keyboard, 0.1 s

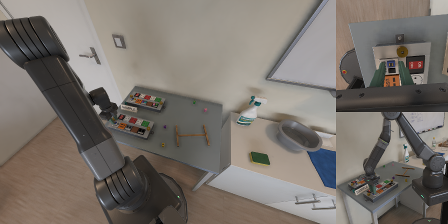R -358 668 489, 0 100 1, 30 -1 95, 27. Base. Head -43 50. Camera 737, 0 76 64, 100 0 0

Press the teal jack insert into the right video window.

> r1 w10 q1
